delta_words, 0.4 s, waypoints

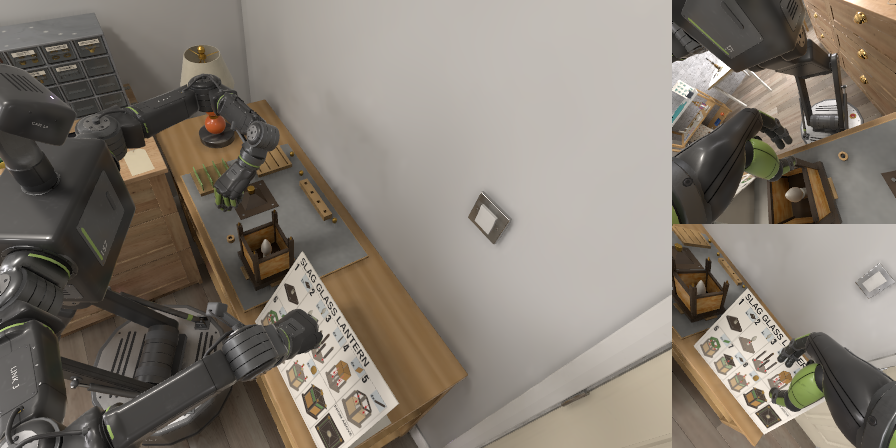R -25 787 315, 0 100 1, 63 -1 78, 41, tips 15 19 124, 24 75 126, 6 75 125, -10 41 66, -22 39 59. L -219 875 749, -1 100 1, 76 0 65, 17, tips 15 -31 124, 23 -63 125, 6 -63 125, -10 -40 66, -21 -39 60. Base. Camera 1130, 6 78 62, 100 -8 0

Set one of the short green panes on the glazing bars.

R right 0 open 1t500500500i500501500r500500500l501500499 L right 0 close 1t500500500i500500500m500500500r500501500l500500500 B488496632
